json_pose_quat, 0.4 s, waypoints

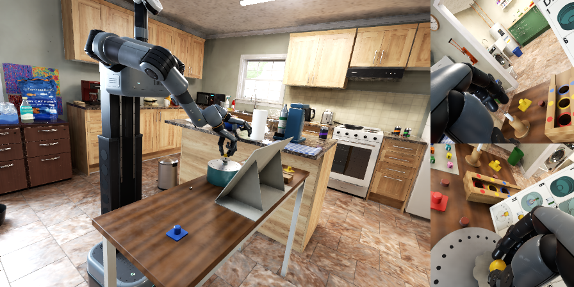R 462 200 149, -4 -1 -100, 70 71 -3, 13, tips 17 30 123, 25 59 125, 6 60 124, -13 42 57. L 433 458 201, 36 23 -90, -83 -36 -42, 50, tips 17 -14 124, 27 -80 125, 6 -80 125, -13 -40 66. Camera 955 -721 451, -51 83 -24, 84 54 9
{"right": {"position": [0.462, 0.200, 0.149], "rotation": [0.018, -0.378, -0.925, 0.011], "gripper": 0.013, "thumb": [0.017, 0.030, 0.123], "index": [0.025, 0.059, 0.125], "middle": [0.006, 0.060, 0.124], "ring": [-0.013, 0.042, 0.057]}, "left": {"position": [0.433, 0.458, 0.201], "rotation": [0.198, -0.818, 0.531, -0.092], "gripper": 0.050, "thumb": [0.017, -0.014, 0.124], "index": [0.027, -0.080, 0.125], "middle": [0.006, -0.080, 0.125], "ring": [-0.013, -0.040, 0.066]}}

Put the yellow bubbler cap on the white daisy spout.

{"right": {"position": [0.464, 0.201, 0.141], "rotation": [0.011, -0.379, -0.925, 0.005], "gripper": 0.000, "thumb": [0.018, 0.039, 0.121], "index": [0.025, 0.054, 0.123], "middle": [0.006, 0.055, 0.122], "ring": [-0.013, 0.041, 0.057]}, "left": {"position": [0.433, 0.459, 0.201], "ring": [-0.013, -0.040, 0.067]}}
